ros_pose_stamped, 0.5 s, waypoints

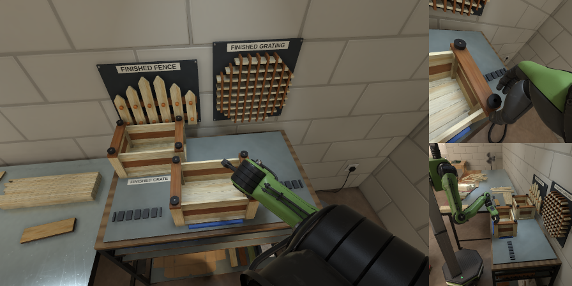R 329 -370 1062, 4 6 -100, 6 -100 -5, 48, tips 15 15 125, 24 78 125, 6 78 125, -10 40 66. Base. Head -35 47. Camera 116 -46 1685, 56 -39 -73, -58 -82 0
pose: {position: {x: 0.3286, y: -0.3701, z: 1.0620}, orientation: {x: -0.999, y: -0.029, z: -0.019, w: 0.028}}
gripper: {position: 0.0476}
thumb: {thumb_x: 0.0151, thumb_y: 0.0151, thumb_z: 0.1248}
index: {index_x: 0.0238, index_y: 0.0777, index_z: 0.1252}
middle: {middle_x: 0.0064, middle_y: 0.0778, middle_z: 0.1253}
ring: {ring_x: -0.0097, ring_y: 0.0404, ring_z: 0.0660}
base: {forward: 0.0000, left: 0.0000, turn_left: 0.000}
head: {pan: -0.614, tilt: 0.819}

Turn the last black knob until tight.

pose: {position: {x: 0.2952, y: -0.3446, z: 1.0752}, orientation: {x: -0.992, y: -0.119, z: 0.014, w: 0.031}}
gripper: {position: 0.0480}
thumb: {thumb_x: 0.0152, thumb_y: 0.0143, thumb_z: 0.1248}
index: {index_x: 0.0242, index_y: 0.0777, index_z: 0.1251}
middle: {middle_x: 0.0063, middle_y: 0.0785, middle_z: 0.1253}
ring: {ring_x: -0.0098, ring_y: 0.0405, ring_z: 0.0652}
